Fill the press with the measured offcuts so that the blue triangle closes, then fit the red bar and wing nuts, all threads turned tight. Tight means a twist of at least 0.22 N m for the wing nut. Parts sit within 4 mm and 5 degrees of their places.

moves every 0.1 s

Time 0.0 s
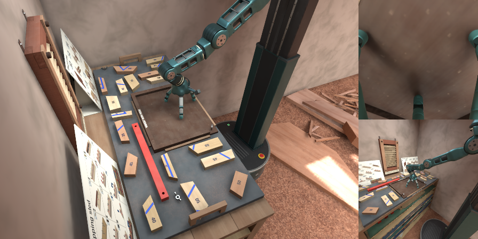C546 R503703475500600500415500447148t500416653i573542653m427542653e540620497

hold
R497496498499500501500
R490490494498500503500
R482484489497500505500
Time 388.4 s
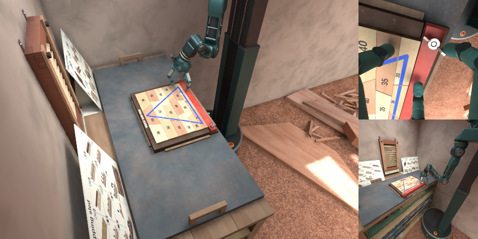C546 R505695511500600500599500512080t500453652i544525652m459524653e548673563

R492500477
R481500484i498499500
R476500495i495497500
R477500508i493496500
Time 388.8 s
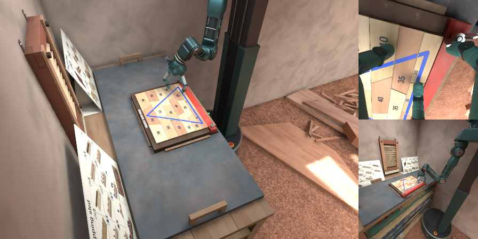C546 R498695506501600500599499511082t500453652i546526652m459524653e544672556

R484500518i493496500
R495501525
R507501525
R518501518
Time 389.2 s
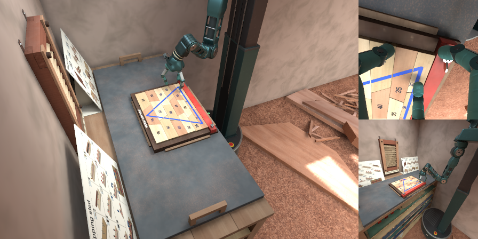C546 R497695514500600500599500511073t500453652i535520652m459524653e545673561

R524501507i505503501
R525502493i507504501
R519502483i508505501
R506501476i506504501
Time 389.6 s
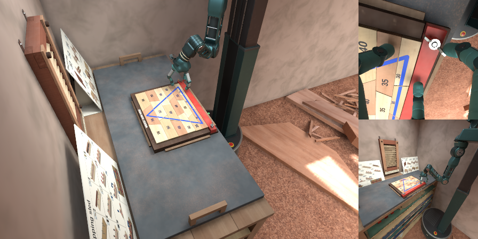C546 R505696511500600500599500512080t500453652i544525653m459524653e548673563

R493500477
R481500484
R476500495i496497500
R477500509i493496499
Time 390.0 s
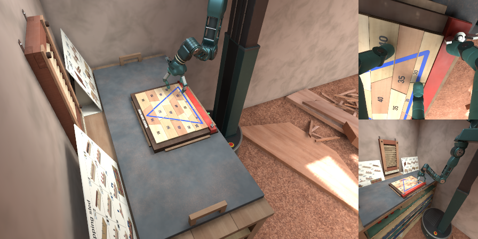C546 R499696505501600500599499511082t500453652i546527653m459524653e544672556

R483501520
R495501526i496497499
R507501525
R519501517
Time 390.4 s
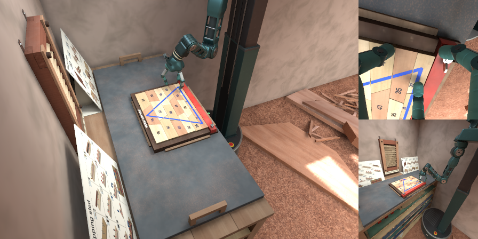C546 R497696514500600500599500511074t500453652i536521651m459524653e546673562

R524501506i505503501
R520501496i506503501
R514501492i507504501
R507501493
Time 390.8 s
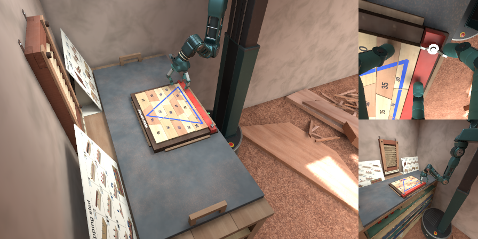C546 R504696513500600500599500512080t500453652i543525652m459524653e548673564

hold
R500500499
Ri498499500
R500500498i497498500
R500500493i496498500
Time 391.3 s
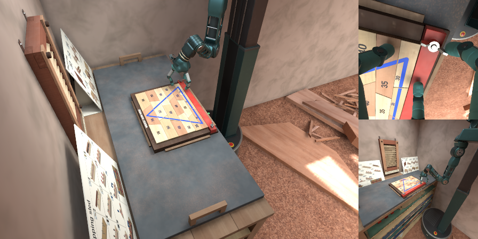C546 R504696512500600500599500512081t500453652i545526653m459524653e548673564

R499500488i495497500
R498500486i494497500
R497500487i492495500
R495499487i489494500
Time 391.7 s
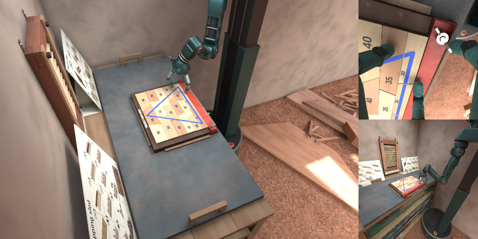C546 R503696509500600501599499512085t500453652i550529653m459524653e546673560

R494500488i486492499
R492500488i482490499
R492500490i479488498
R493499492i475486498
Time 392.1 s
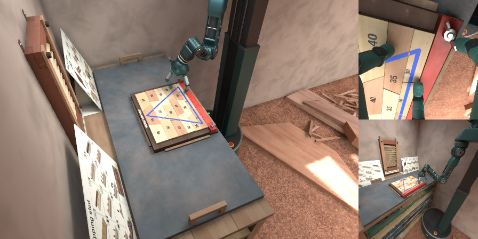C546 R502696506501600501599499511089t500453652i555532652m459524653e545672557

R494499493i471483497
Ri469482496
Ri466481495
Ri464479494
Ri462478493
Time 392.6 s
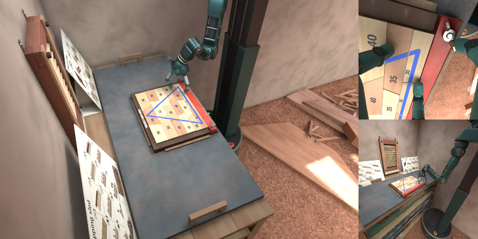C546 R502696507501600501599499511087t500453652i553531652m459524653e545672557

Ri461477492
R494499491i459476491
R495499489i458476489
Ri458476488
R494499488i458476488
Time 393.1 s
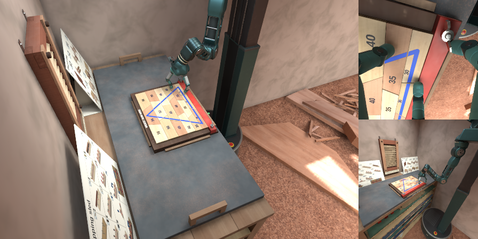C546 R503696507501600502599499511084t500453652i549528652m459524653e545672557

Ri458476487
hold
hold
R493499490
R496498494
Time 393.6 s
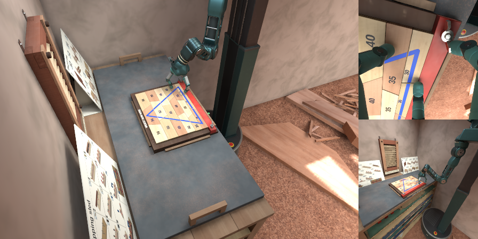C546 R503696507501600502599498511083t500453652i548528652m459524653e545672557

R499498499i459476488
R503497502
R507494503
R506487501
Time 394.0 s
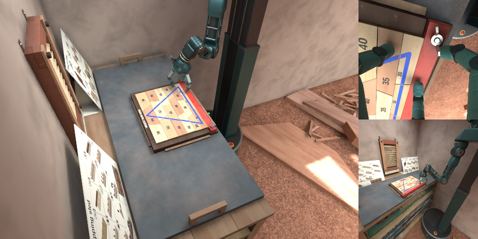C546 R505696510501600501599499511074t500453652i536521652m459524653e547673561

R502478498t500498500i476486489m498501499
R496468496499500503500t500492500i489493494m494504499
R493462497499499504500t500487500i528516508m489506499
R487455496497498508500t500483500i542524510m486508500
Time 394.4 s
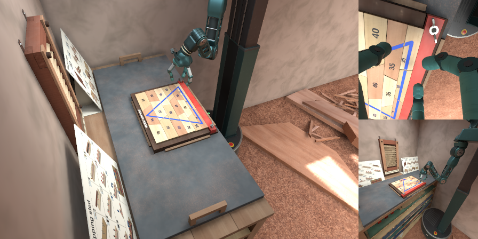C546 R505686509498600499599502512062t500449652i513508643m456526652e545672555

R483450495496497511500t500482500i543525507m484509500
R481448493496497513500t500484500i533519501m484509500
R481449492497497513500t500482500i524514499m484509500
R481451491497497512500t500489501i515509499m487507500
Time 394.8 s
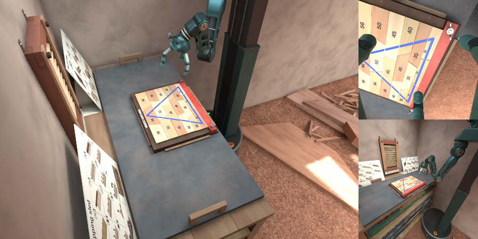C546 R497662506480598493596521516135t500424653i565537653m434538653e538668542

R483456492497497511500t500493501
R487467495497498509500t500495500
R492477497498498506500t500497499
R496488499t500499499
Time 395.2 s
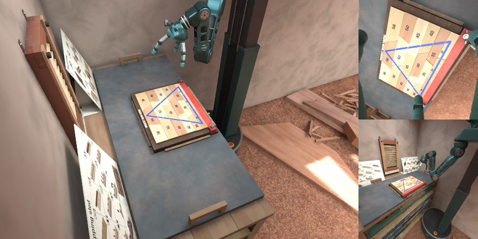C546 R491647504468594488592534518148t500415653i573542652m427542652e534662531

R499496500500500501500
hold
R500501500
hold
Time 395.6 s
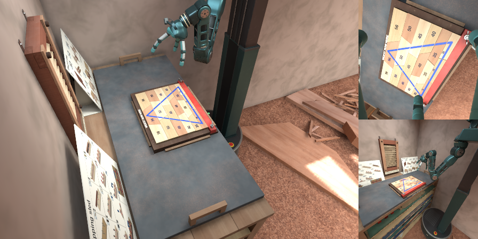C546 R490646504467594488592535518148t500415652i573542652m427542652e533662531

hold
hold
hold
hold
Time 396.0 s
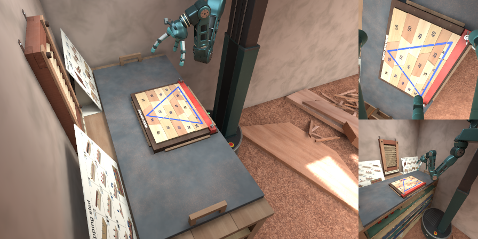C546 R490646504467594488592535518148t500415652i573542652m427542652e533662531

hold
hold
hold
hold
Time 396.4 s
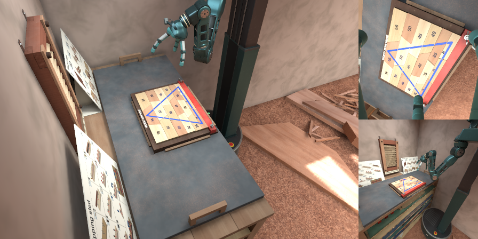C546 R490646504467594488592535518148t500415652i573542652m427542652e533662531

done
